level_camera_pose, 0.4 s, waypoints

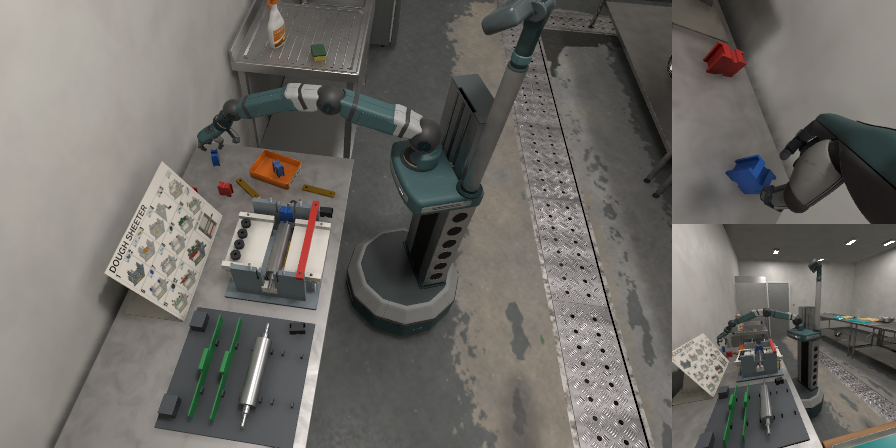R -458 1223 1265, -5 96 28, -98 0 -20, 26, tips 15 19 124, 15 75 125, 7 44 74. Base. Camera 1305, 2 80 59, 100 -2 0
R385806566495596528402500480026t500500500i500500500m500500500 B500500500

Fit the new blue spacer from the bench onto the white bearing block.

R385811566494596529402500479026
